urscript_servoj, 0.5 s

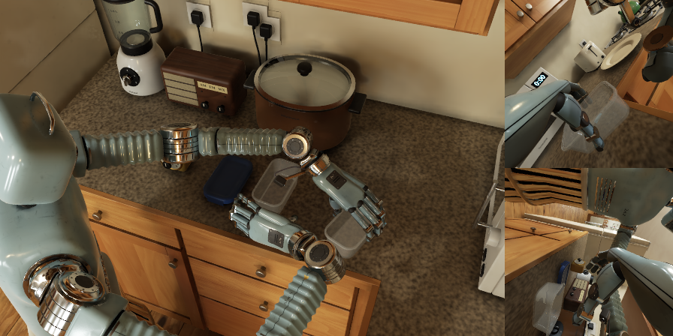R joints 52 54 -36 85 -43 77 37, 497 -51 142, 54 70 -47, -79 61 0, 108, tips 16 25 127, 25 153 128, 7 153 128, -12 154 122, -27 154 105. L joints 77 16 -42 44 87 -50 -48, 692 -129 88, 17 -6 -98, -35 93 -12, 89, tips 16 -35 129, 25 -141 127, 6 -139 127, -11 -144 123, -27 -137 107. Torso joints 412. Camera 240 -713 1145, 21 61 -76, 92 -39 -5
servoj([0.9058, 0.9404, -0.6304, 1.4877, -0.7462, 1.3397, 0.6448]) # right
rq_move(0) # right
set_thumb([0.016, 0.025, 0.127]) # right
set_index([0.025, 0.153, 0.128]) # right
set_middle([0.007, 0.153, 0.128]) # right
set_ring([-0.012, 0.154, 0.122]) # right
set_little([-0.027, 0.154, 0.105]) # right
servoj([1.3423, 0.2774, -0.7297, 0.7597, 1.5205, -0.8686, -0.8428]) # left
rq_move(45) # left
set_thumb([0.016, -0.035, 0.129]) # left
set_index([0.025, -0.141, 0.127]) # left
set_middle([0.006, -0.139, 0.127]) # left
set_ring([-0.011, -0.144, 0.123]) # left
set_little([-0.027, -0.137, 0.107]) # left
set_torso([0.412])

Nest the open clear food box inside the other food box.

servoj([0.9060, 0.9407, -0.6304, 1.4887, -0.7463, 1.3395, 0.6453]) # right
set_middle([0.007, 0.153, 0.127]) # right
set_ring([-0.012, 0.155, 0.123]) # right
set_little([-0.028, 0.155, 0.104]) # right
servoj([1.2469, 0.5980, -0.7798, 1.2886, 1.4100, -0.8910, -0.4227]) # left
rq_move(80) # left
set_thumb([0.016, -0.043, 0.130]) # left
set_index([0.025, -0.132, 0.129]) # left
set_middle([0.007, -0.137, 0.128]) # left
set_ring([-0.011, -0.141, 0.123]) # left
